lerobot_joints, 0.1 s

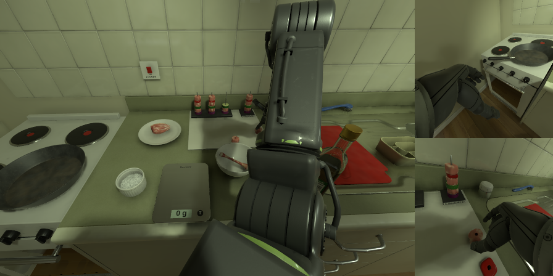R joints 160 47 109 101 -22 -16 -120, 214 -735 54, 39 -9 -91, -24 -97 0, 35, tips 13 7 105, 12 72 106, 5 37 62, -8 34 55, -18 33 50. L joints 113 89 -96 125 87 -60 59, 459 294 211, 9 -46 -88, -98 -18 0, 72, tips 13 3 104, 18 -82 105, 4 -82 105, -11 -82 102, -23 -83 89. Torso joints 748. Base. Head -58 40. Camera 97 -73 498, 41 -65 -64, -85 -53 0
{"right_j1.pos": 160.1, "right_j2.pos": 47.4, "right_j3.pos": 108.6, "right_j4.pos": 101.1, "right_j5.pos": -22.1, "right_j6.pos": -15.6, "right_j7.pos": -119.7, "right_grip.pos": 43, "right_thumb_x.pos": 12.7, "right_thumb_y.pos": 7.0, "right_thumb_z.pos": 104.7, "right_index_x.pos": 12.1, "right_index_y.pos": 71.6, "right_index_z.pos": 105.6, "right_middle_x.pos": 5.4, "right_middle_y.pos": 36.7, "right_middle_z.pos": 62.3, "right_ring_x.pos": -8.2, "right_ring_y.pos": 34.0, "right_ring_z.pos": 55.4, "right_little_x.pos": -18.1, "right_little_y.pos": 33.0, "right_little_z.pos": 49.8, "left_j1.pos": 113.1, "left_j2.pos": 89.0, "left_j3.pos": -96.4, "left_j4.pos": 125.0, "left_j5.pos": 87.2, "left_j6.pos": -59.7, "left_j7.pos": 59.1, "left_grip.pos": 90, "left_thumb_x.pos": 12.7, "left_thumb_y.pos": 3.0, "left_thumb_z.pos": 104.2, "left_index_x.pos": 18.0, "left_index_y.pos": -82.0, "left_index_z.pos": 104.9, "left_middle_x.pos": 3.6, "left_middle_y.pos": -82.0, "left_middle_z.pos": 105.2, "left_ring_x.pos": -10.9, "left_ring_y.pos": -82.1, "left_ring_z.pos": 102.0, "left_little_x.pos": -23.2, "left_little_y.pos": -82.5, "left_little_z.pos": 88.7, "t1.pos": 748.1, "forward.pos": 0.0, "left.pos": 0.0, "turn_left.pos": 0.0, "pan.pos": -57.9, "tilt.pos": 39.9}

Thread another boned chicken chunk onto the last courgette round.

{"right_j1.pos": 158.3, "right_j2.pos": 48.4, "right_j3.pos": 109.8, "right_j4.pos": 100.3, "right_j5.pos": -21.3, "right_j6.pos": -16.2, "right_j7.pos": -119.7, "right_grip.pos": 40, "right_thumb_x.pos": 12.7, "right_thumb_y.pos": 9.0, "right_thumb_z.pos": 104.7, "right_index_x.pos": 13.1, "right_index_y.pos": 69.6, "right_index_z.pos": 105.6, "right_middle_x.pos": 5.4, "right_middle_y.pos": 36.8, "right_middle_z.pos": 61.7, "right_ring_x.pos": -8.3, "right_ring_y.pos": 34.3, "right_ring_z.pos": 54.6, "right_little_x.pos": -17.8, "right_little_y.pos": 32.6, "right_little_z.pos": 49.3, "left_j1.pos": 113.1, "left_j2.pos": 89.0, "left_j3.pos": -96.4, "left_j4.pos": 125.0, "left_j5.pos": 87.2, "left_j6.pos": -59.7, "left_j7.pos": 59.1, "left_grip.pos": 90, "left_thumb_x.pos": 12.7, "left_thumb_y.pos": 3.0, "left_thumb_z.pos": 104.2, "left_index_x.pos": 18.1, "left_index_y.pos": -81.8, "left_index_z.pos": 104.9, "left_middle_x.pos": 3.6, "left_middle_y.pos": -82.6, "left_middle_z.pos": 105.2, "left_ring_x.pos": -10.9, "left_ring_y.pos": -82.1, "left_ring_z.pos": 102.0, "left_little_x.pos": -23.1, "left_little_y.pos": -82.7, "left_little_z.pos": 88.6, "t1.pos": 748.0, "forward.pos": 0.0, "left.pos": 0.0, "turn_left.pos": 0.0, "pan.pos": -57.8, "tilt.pos": 39.9}
